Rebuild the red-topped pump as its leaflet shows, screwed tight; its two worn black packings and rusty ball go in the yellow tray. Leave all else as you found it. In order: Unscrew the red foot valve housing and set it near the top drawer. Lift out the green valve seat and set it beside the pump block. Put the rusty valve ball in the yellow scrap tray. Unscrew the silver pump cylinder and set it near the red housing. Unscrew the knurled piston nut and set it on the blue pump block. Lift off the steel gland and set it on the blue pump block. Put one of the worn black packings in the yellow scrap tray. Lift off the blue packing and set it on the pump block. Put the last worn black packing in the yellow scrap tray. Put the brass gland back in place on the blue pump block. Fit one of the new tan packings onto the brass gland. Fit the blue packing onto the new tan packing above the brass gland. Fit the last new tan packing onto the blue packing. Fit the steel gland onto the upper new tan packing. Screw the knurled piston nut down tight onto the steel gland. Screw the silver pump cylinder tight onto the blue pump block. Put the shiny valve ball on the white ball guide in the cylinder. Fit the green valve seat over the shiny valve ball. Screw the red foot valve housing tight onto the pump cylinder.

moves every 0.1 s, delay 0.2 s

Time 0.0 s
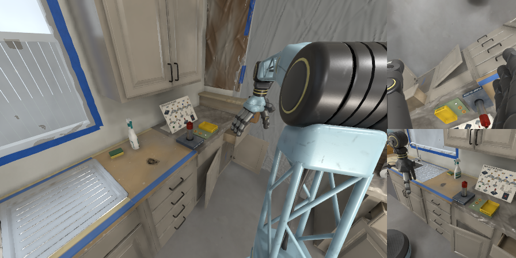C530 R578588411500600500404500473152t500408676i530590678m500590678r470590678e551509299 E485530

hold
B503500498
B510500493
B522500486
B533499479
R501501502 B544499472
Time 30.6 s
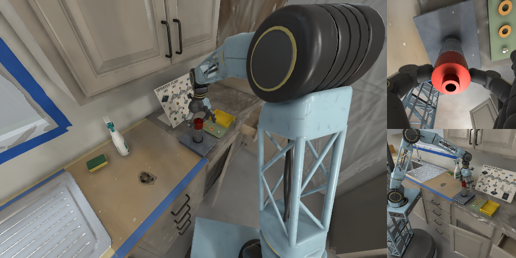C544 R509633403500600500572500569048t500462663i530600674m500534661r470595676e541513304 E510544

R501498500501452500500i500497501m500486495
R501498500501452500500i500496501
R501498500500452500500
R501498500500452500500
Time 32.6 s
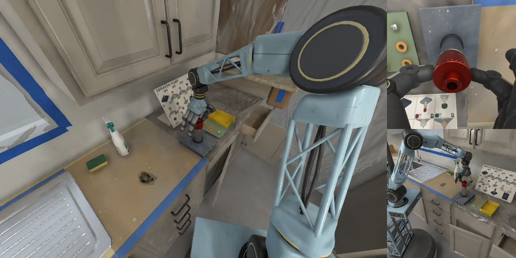C544 R509632403500600501442501418048t500464662i530594676m500535663r470594676e564516313 E510544

R500496500500450501500
R501496499500450501500
R501496500500451500500
R501496499500453500500
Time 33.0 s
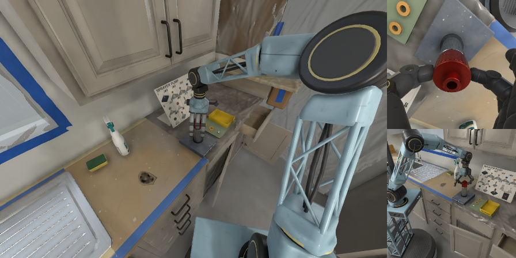C544 R509632403500600500508500400048t500464662i530594676m500536663r470594676e571519316 E510544

R500499499500464500500
R500501500500482500500
hold
hold
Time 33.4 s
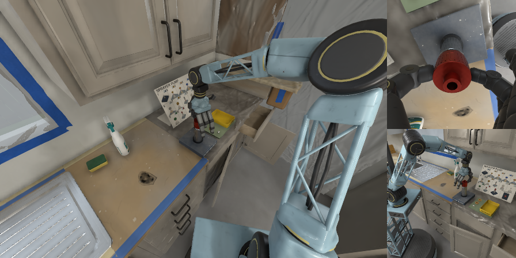C544 R509631403500600500554500416048t500464661i530594676m500535663r470594676e576521318 E510544

hold
R501495500e505501501
R500490499e508502501
R501481500e511502500
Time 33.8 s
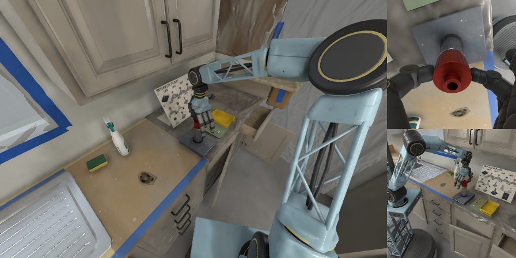C544 R509631403500600500554500416048t500464661i530594676m500535663r470594676e577521319 E510544

R500475499e512503500
R497471497e511502500
R491474494499501500500e504499497
R480483486499503500500e493495495
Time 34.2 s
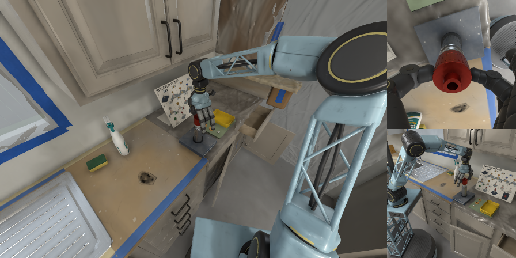C544 R508622403500600500554500416048t500464661i530594676m500535663r470594676e581522318 E510544

R469494479500505500500
R459510470500506500500
R453524465500507500500
R449536463499508500500
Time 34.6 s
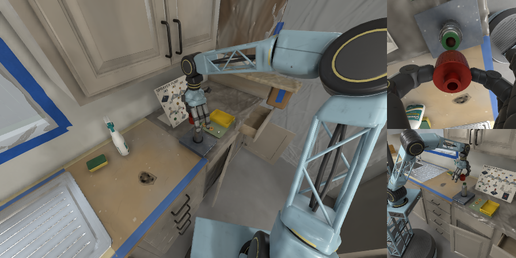C543 R497619395500600500549500413048t500464661i530594676m500535663r470594676e576520316 E510544

R449542464500508500500
R456546469500507500500
R466547475500505501500
R478546483500503501500
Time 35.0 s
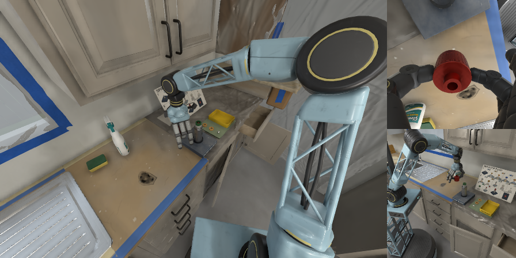C544 R478635381501600500539500408048t500464661i530594676m500535663r470594676e565521320 E510544

R489546491500502501500
R495546496
R499546499e488514518
R501541500e488513515
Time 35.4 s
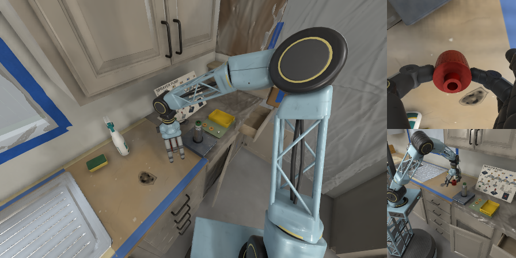C543 R471654376500600500536500407048t500464661i530594676m500535663r470594676e559526329 E510544

R501534499
R501524499
R500515501t500508497m500487496
R500507500t500503499m500495499
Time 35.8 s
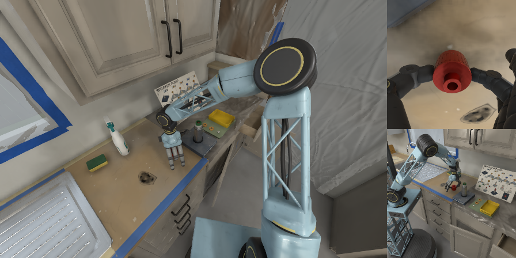C544 R472669376500600500536500407048t500464661i530594676m500535663r470594676e555531334 E510544

R500504500t500500501m500500501
Rt500499502m500500502
Rt500499502m500501502
Rt500499503m500500503
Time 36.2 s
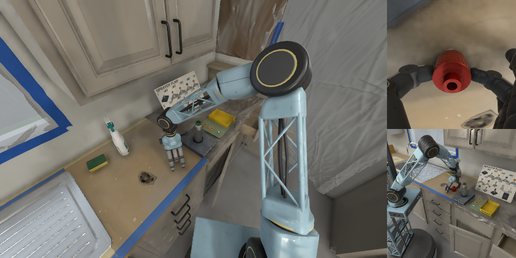C543 R471671376500600500536500407051t500462662i530594676m500537664r470594676e554532335 E510544

Rt500496505i500504498m500502505r500504498
Rt500493508i500512494m500506510r500513494
Ri500516491m500505507r500517491
Ri500520488r500516490
R500499499r500515489
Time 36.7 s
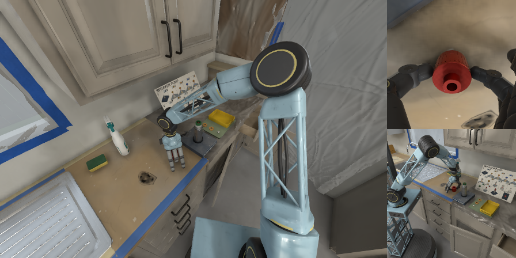C543 R471671376500600500536500407063t500456669i530601673m500542673r470603673e554532335 E510544

R500494499i500510493r500513490
R500487500i500508494r500509493
R501475501i500507495r500505496
R503464503t500502497m500499498r500503498
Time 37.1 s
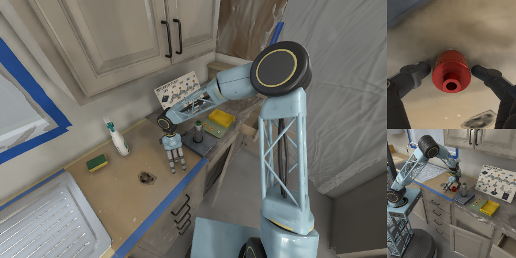C544 R472670376500600500536500407066t500454672i530619662m500543674r470621660e555531334 E510544

R512455508500502500500t500505492m500495493
R521453514500503500500t500508487m500492488
R534452524500506500500t500510489m500491489
R544452531499507500500t500508493m500497493
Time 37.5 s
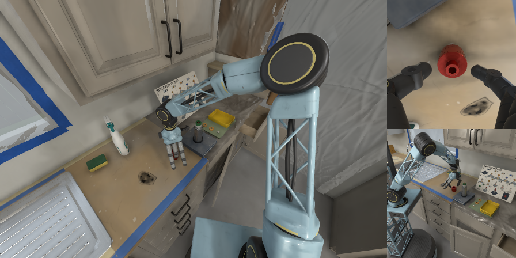C543 R474655378500600500535500406058t500458667i530624658m500539669r470624657e561525326 E510544

R551452536499508500500m500497497
R554453538499509499500m500497499
R550458535500508499500t500497507m500495499r500501499
R544465531500507499500t500492507m500499500
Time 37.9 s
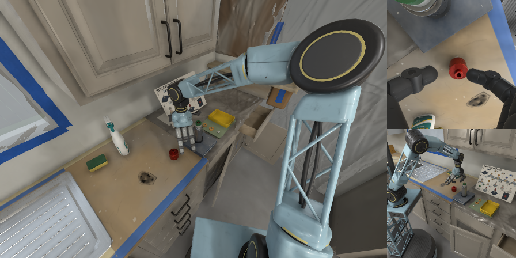C544 R491636390499600500526500403041t500468657i530623658m500533660r470623658e571520318 E510544

R533478523500505500500t500498499m500499500
R521489515500504500500t500503496r500502498
R510497507
Rt500500499m500497499r500502498
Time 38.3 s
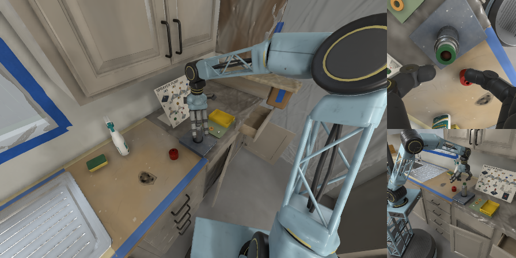C543 R507624401499600499517500401043t500464660i530623658m500530660r470622659e576519315 E510544

Rt500502499m500500501r500503497
Rt500501500
Rm500501501r500504496
R500503500m500501500
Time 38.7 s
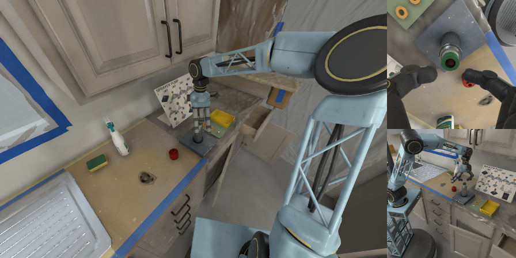C543 R509623403500600500516500401039t500467658i530623658m500529661r470622660e576519315 E510544

R501509500
R501515500r500504496
R501517500500500499500
R500514500t500504500m500496500r500503497
R499509500t500506500m500495500
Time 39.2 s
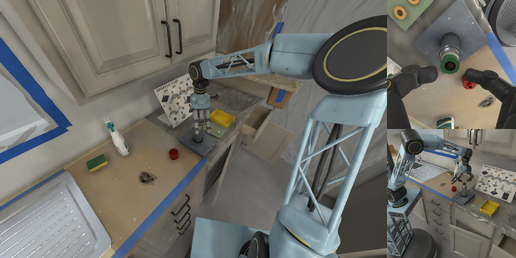C543 R509627403500600500516500401039t500467658i530623658m500530660r470622659e576520317 E510544

R500504500501500500500m500495500
Rt500504500m500495500r500503497
Rt500503500m500495500
Rm500495500
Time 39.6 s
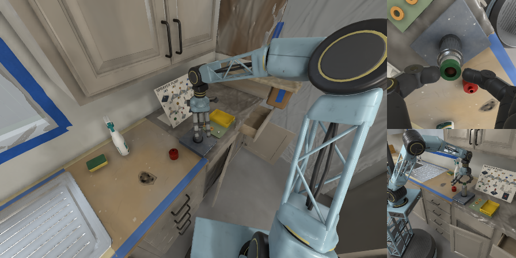C544 R509631403501600500516500401030t500472658i530623658m500525660r470621660e576521318 E510544

Rt500499499m500498499
Rt500501498i500499500m500495497r500502498
Rt500504497i500496504m500492496r500498501
Rt500505497i500492506m500491496r500495504
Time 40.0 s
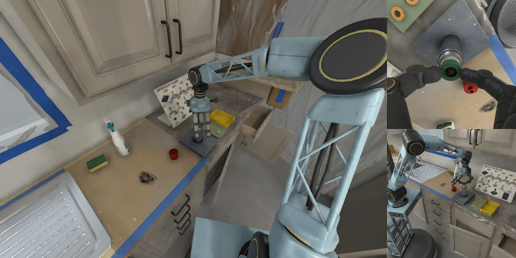C543 R509630403501600500516500401026t500473658i530623658m500522660r470620661e576521318 E510544

R500495500i500492506r500494505
R500490499t500507497i500492506m500490496r500495503
R499482498i500492505r500496502
R497478494i500492505r500497502
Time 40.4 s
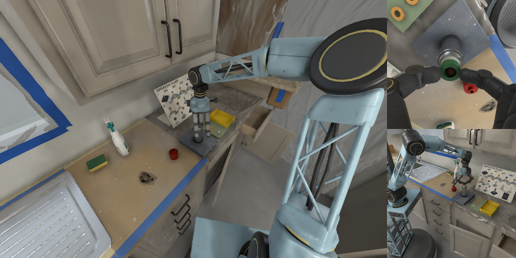C544 R509629403501600500516500401026t500472658i530614666m500522660r470612667e576520317 E510544

R493483483500498500500i500493504r500492504
R488494470500497500500i500493504r500492505
R482511454500496500500
R477526444499495500500i500495503r500494503
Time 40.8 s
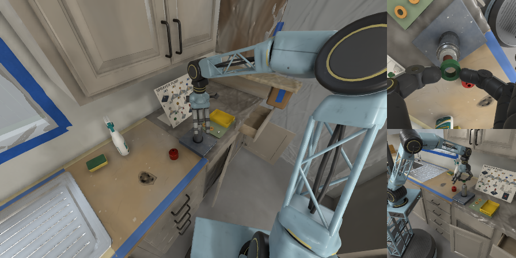C544 R507623398501600501518500402026t500473658i530605672m500522660r470605672e574516310 E510544

R477540442499495500500i500496502r500497501
R479548447499495500500
R485552462r500497501
R491552476500498500500i500498500r500496502
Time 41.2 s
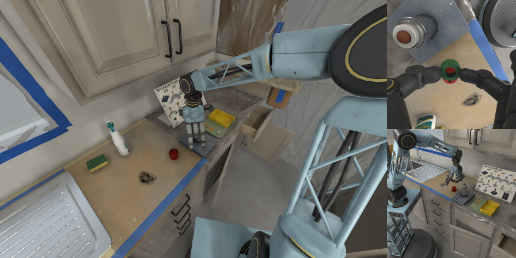C543 R499634377501600500524500403026t500473658i530599675m500522660r470598675e570512304 E510544

R496551490
R499551496i500497501
R500548499
R501544500
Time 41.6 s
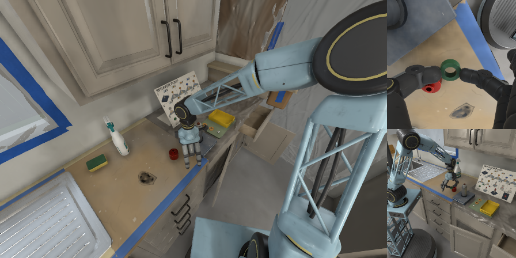C543 R495655368501600501526500403026t500473658i530596675m500522660r470595676e567517314 E510544

R500532500
R500522500t500505498m500492497
R500511500t500502499m500497499
R501506500t500499500m500501500
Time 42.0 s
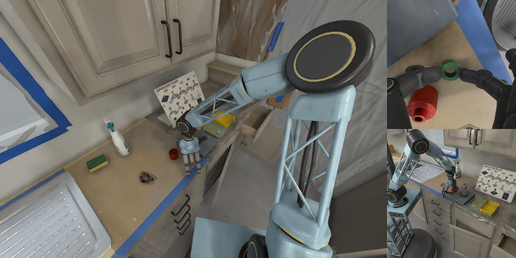C544 R495671368501600500526500403026t500473658i530594676m500522660r470595677e565523323 E510544

hold
Rt500498500
Rm500502500
Rt500497500m500503500
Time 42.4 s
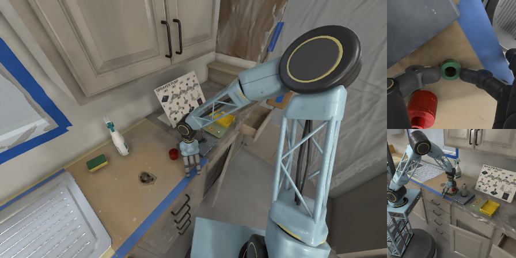C543 R495673369501600500526499403027t500472658i530594676m500523660r470596676e565524324 E510544

Rt500495500i500509496m500507500r500506497
Rt500496500i500517491r500520488
Rt500498500i500520488r500520488
Ri500516489r500520486
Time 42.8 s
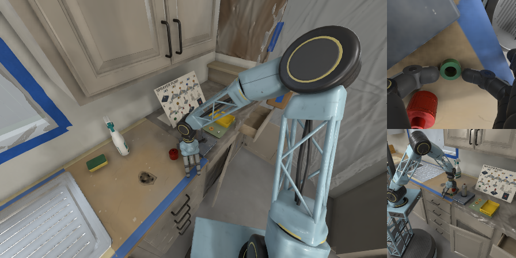C543 R496674369501600500526499403037t500468658i530602673m500528660r470603673e565524324 E510544

Ri500514490r500513490
R500494500i500510492
R500486500t500502500i500506495m500498499
R501473502500505500500t500506500i500502498m500495499
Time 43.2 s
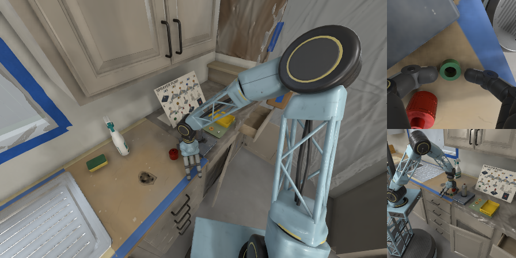C544 R496673368501600500526500404039t500467658i530623659m500530660r470623658e565523324 E510544

R502461505500512500500m500495500r500501499
R504452511500524500500m500495500
R506449515500536500500t500503500m500495500
R508448520499547500500m500495500
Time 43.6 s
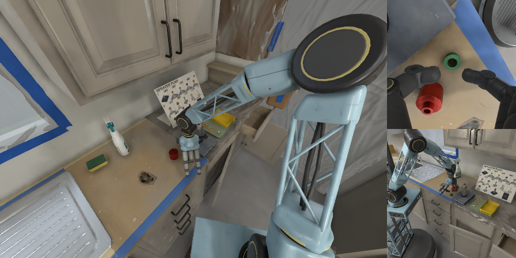C543 R496659371501600501510501401029t500473658i530622659m500525660r470624657e566517314 E510544

R509448523499554500500t500503500
R509448525500557500500t500503500
R509450525500557500500t500500499i500502498m500498500r500499500
R509458524500555500500t500502499i500500499m500495498r500496503
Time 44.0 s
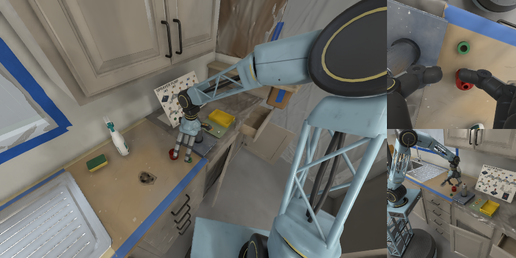C544 R499638379500600500443500418022t500475658i530622659m500520660r470625657e562510301 E510544

R509469523500553500500t500501500i500503497m500501500r500501500
R509481523500551499500t500501500i500503497m500499500r500501500
R509491522500550499500t500502500i500503497m500502501r500502499
R509498522500549500500t500501500i500503497
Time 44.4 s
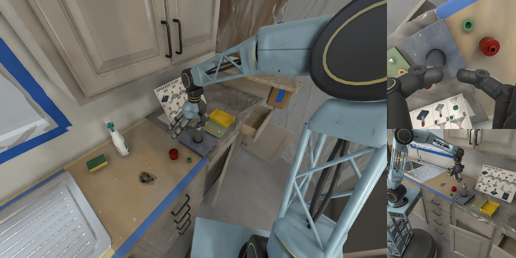C543 R503624389500600500402500479019t500476658i530620661m500519659r470624657e558509298 E510544

R509501521500549500500i500503497
R508500521500549500500i500503497m500501500
R508500520500547499500i500503497
R508500519501544499500i500503497
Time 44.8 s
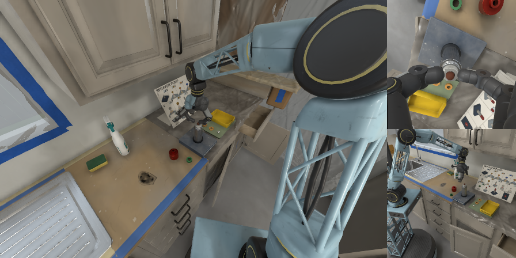C543 R506624397500600500411500546019t500477658i530618663m500520660r470624657e556511302 E510544

R506500514501533500500
R503500509501521500500i500505496
R502500504500510500500
hold
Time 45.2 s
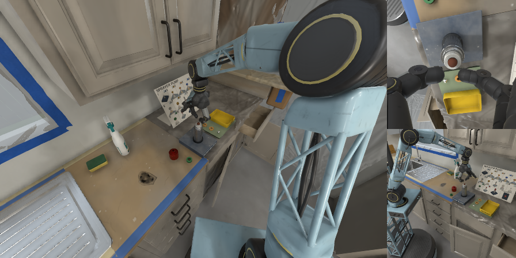C543 R509624403501600500443500582020t500477658i530616664m500520660r470624657e553512305 E510544

Ri500505496
Ri500505496
hold
R499502500
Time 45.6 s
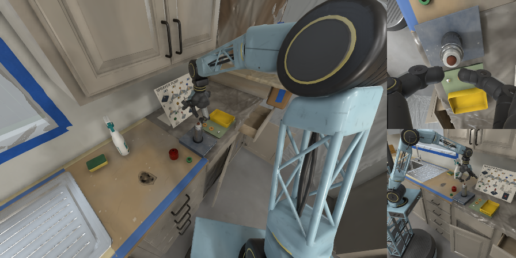C543 R509624403501600500445500584020t500477658i530623659m500520660r470624657e553512306 E510544

R498507500
R498514500i500502498
R499521500
R500521500
